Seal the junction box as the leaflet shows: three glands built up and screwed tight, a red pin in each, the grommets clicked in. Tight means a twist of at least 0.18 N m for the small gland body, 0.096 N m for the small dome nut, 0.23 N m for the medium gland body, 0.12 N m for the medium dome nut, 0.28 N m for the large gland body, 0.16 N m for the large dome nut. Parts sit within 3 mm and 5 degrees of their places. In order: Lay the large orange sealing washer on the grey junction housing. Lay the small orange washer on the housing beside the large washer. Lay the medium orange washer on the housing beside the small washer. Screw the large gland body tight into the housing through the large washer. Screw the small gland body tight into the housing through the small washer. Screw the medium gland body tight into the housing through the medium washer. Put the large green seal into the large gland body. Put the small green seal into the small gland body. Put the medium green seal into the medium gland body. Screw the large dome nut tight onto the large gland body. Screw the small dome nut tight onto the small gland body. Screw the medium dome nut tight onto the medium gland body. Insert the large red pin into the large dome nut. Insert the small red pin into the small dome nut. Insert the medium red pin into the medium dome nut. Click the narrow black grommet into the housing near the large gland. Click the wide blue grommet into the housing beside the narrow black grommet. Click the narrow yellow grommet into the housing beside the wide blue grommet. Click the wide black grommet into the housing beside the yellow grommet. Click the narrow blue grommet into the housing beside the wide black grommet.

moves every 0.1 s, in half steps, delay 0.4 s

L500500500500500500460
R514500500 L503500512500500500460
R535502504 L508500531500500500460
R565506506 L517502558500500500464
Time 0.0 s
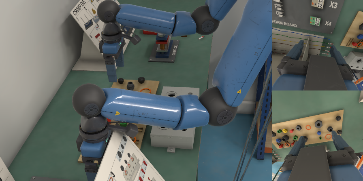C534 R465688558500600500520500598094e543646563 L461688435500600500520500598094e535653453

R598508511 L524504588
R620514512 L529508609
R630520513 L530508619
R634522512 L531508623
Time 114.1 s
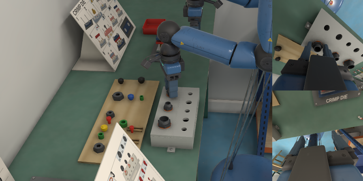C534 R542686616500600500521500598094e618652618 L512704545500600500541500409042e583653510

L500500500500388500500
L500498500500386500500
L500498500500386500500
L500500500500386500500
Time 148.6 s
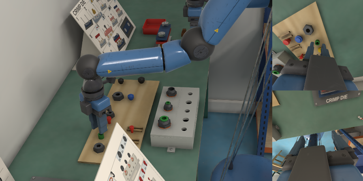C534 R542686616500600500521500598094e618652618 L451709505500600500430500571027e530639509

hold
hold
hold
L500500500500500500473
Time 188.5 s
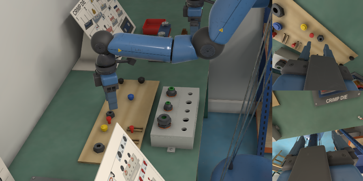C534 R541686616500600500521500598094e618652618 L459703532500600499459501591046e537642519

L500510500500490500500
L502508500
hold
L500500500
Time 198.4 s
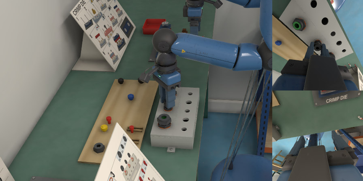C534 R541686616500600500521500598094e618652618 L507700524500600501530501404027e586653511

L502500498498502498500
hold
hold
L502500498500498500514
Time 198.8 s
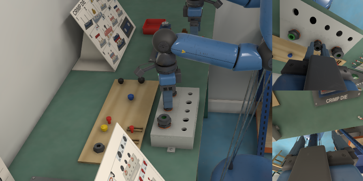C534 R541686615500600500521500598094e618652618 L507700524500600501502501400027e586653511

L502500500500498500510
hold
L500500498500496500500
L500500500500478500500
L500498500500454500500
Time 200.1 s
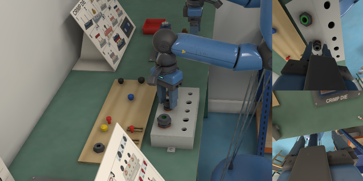C534 R542686615500600500521500598094e618652618 L508700524500600500586500449037e586653511

L500500500500388500500
L500498500500386500500
L500498500500386500500
L500500500500388500500
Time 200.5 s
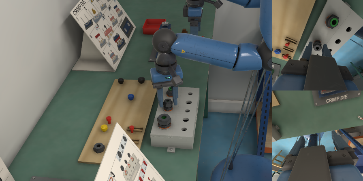C534 R542686615500600500521500598094e618652618 L508700524500600500594500533037e586653511

L500500500500388500500
L500500500500386500500
L500500500500386500500
L500500500500386500500
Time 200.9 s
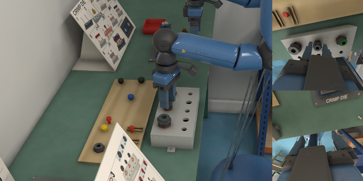C534 R542686615500600500521500598094e618652618 L508700524500600500535500594037e586653511

L500500500500386500500
L500500500500386500500
L500498500500386500500
L500498500500386500500
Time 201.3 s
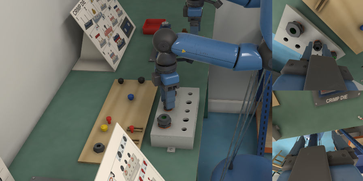C534 R542686615500600500521500598094e618652618 L508700524500600500450500586037e586653511

L500500500500386500500
L502500500500392500500
L500500500500414500500
L500500500500440500500
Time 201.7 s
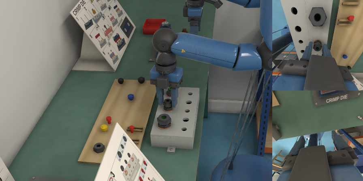C534 R542686615500600500521500598094e618652618 L507700524500600500401500516037e585653511

L500498500500468502500
hold
L500500500500500500500
hold
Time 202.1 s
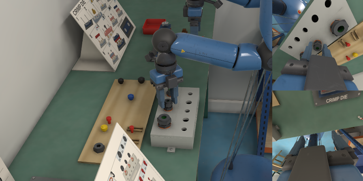C534 R542686615500600500521500598094e618652618 L507700524500600500412500452037e585653511

L500500500500500500464
hold
hold
L500500500500502500500
L500500500500506500500
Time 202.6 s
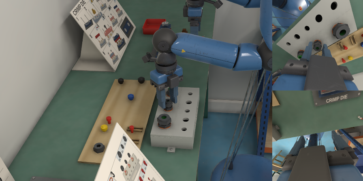C534 R542686615500600500521500598094e618652618 L507700524500600500415500448037e586653511

L500500500500522500500
L500500500500544500500
L500500500500576500500
L500500500500602500500
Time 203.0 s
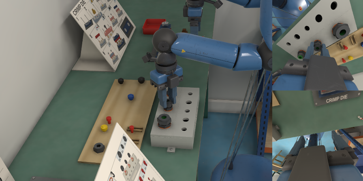C534 R542686615500600500521500598094e618652618 L508700524500600500414500450027e586653511

L500500500500612500500
L500500500500614500500
L500500500500614500500
L500500500500614500500
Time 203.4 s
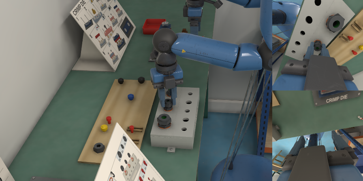C534 R542686615500600500521500598094e618652618 L508700524500600500400500502026e586653511

L500500500500614500500
L500500500500614500500
L500500500500614500500
L500500500500612500500
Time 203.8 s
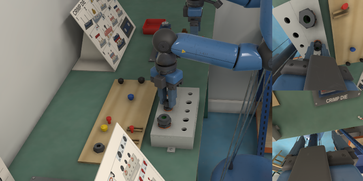C534 R542686615500600500521500598094e618652618 L508700524500600500438500579026e586653511

L500500500500614500500
L500500500500614500500
L500500500500614500500
L500500500500614500500
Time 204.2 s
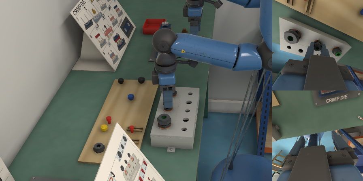C534 R542686615500600500521500598094e618652618 L508700524500600500521500598026e585653511

L500500500500614500500
L500500500500614500500
L500500500500614500500
L500500500500614500500
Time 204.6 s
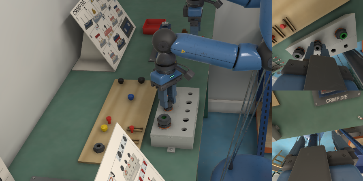C534 R542686615500600500521500598094e618652618 L508700524500600500589500546026e585653511

L500500500500614500500
L500500500500614500500
L500500500502614500500
L500500500502610500500
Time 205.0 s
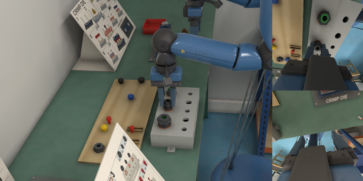C534 R542686615500600500521500598094e618652618 L508701524501600500592499461026e585653511

L500500500500586500500
L500500500500558500500
L500500500502532500500
hold
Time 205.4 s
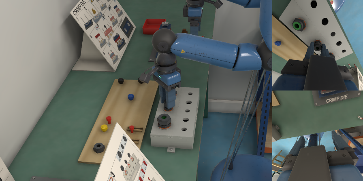C534 R542686615500600500521500598094e618652618 L508701524500600500529500404026e585653511

hold
L500500500500498500514
L500500500500498500510
hold
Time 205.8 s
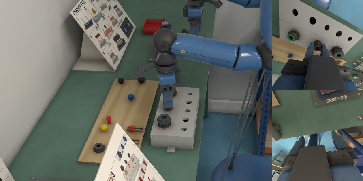C534 R542686615500600500521500598094e618652618 L508701524500600500501500400026e585653511

L504500498502496500500
L502500500502478500500
L500500500500454500500
L500500500500424500500
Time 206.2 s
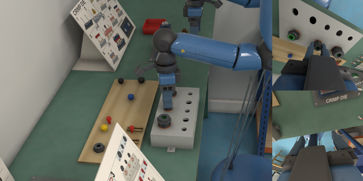C534 R541686616500600500521500598094e618652618 L507701524500600499502499400027e585653511

L500500500500400500500
L500498500500388500500
L500498500500386500500
L500500500500386500500
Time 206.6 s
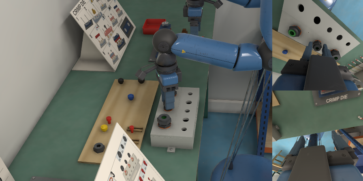C534 R542686615500600500521500598094e618652618 L508701524500600500537500407036e586653511

L500500500500386500500
L500500500500388500500
L500500500500388500500
L500500500500386500500
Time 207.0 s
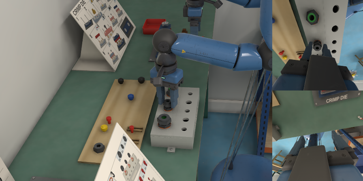C534 R542686615500600500521500598094e618652618 L508701524500600500595500468036e586653511

L500500500500386500500
L500500500500386500500
L500498500500386500500
L500498500500388500500
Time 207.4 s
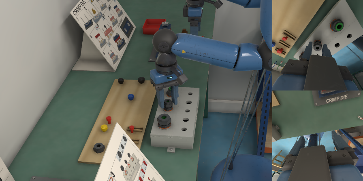C534 R542686615500600500521500598094e618652618 L508701524500600500585500553036e586653511

L500500500500388500500
L500500500502386500500
L500500500500386500500
L500500500500386500500
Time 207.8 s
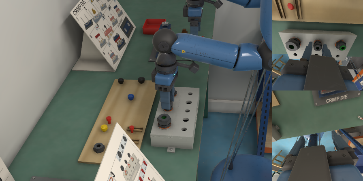C534 R542686615500600500521500598094e618652618 L508701524500600500514500599036e586653511

L500500500500386500500
L500498500500386500500
L500498500500386500500
L500500500500386500500
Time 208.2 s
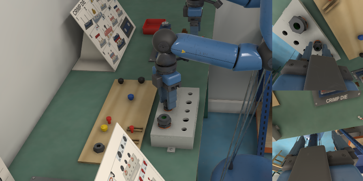C534 R542686615500600500521500598094e618652618 L507701524500600500432500574036e586653511

L500500500500392500500
L500500500500414500500
L502500500500440500500
L502500500500468500500
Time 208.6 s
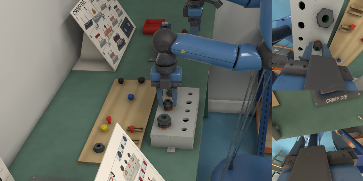C534 R542686615500600500521500598094e618652618 L507701524500600500400500495036e585653511

L500498500
hold
hold
L500500500500500500464
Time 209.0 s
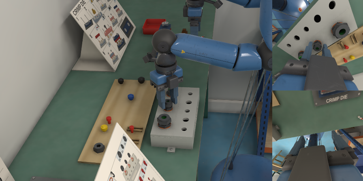C534 R542686615500600500521500598094e618652618 L508701524501600500414500449036e586653511

hold
L500500500500502500500
L500500500500506500500
L500500500500522502500
L500500500500544502500
L500500500500576500500
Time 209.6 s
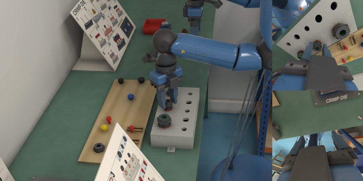C534 R542686615500600500521500598094e618652618 L508701524500600500414500448033e585653511

L500500500500602500500
L500500500500612500500
L500500500500614500500
L500500500500614500500
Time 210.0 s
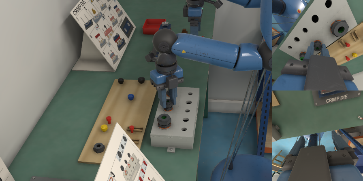C534 R542686615500600500521500598094e618652618 L508701524500600500404500472026e586653511

L502500500500612500500
L502500500500612500500
L502500500500614500500
L502500500500614500500
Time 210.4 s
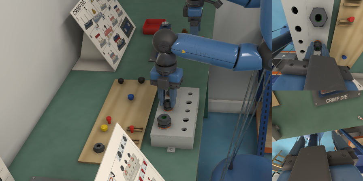C534 R542686615500600500521500598094e618652618 L507701524500600500416500555026e586653511

L502500500500614500500
L502500500500614500500
L502500500498614498500
L502500498498614498500
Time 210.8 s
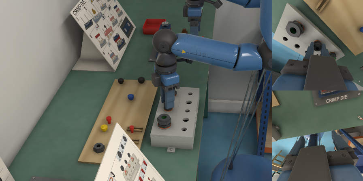C534 R541686616500600500521500598094e618652618 L507701524499600500488500599026e586653511

L502500498500614498500
L502500498500614500500
L502500498498612500500
L502500498498612498500
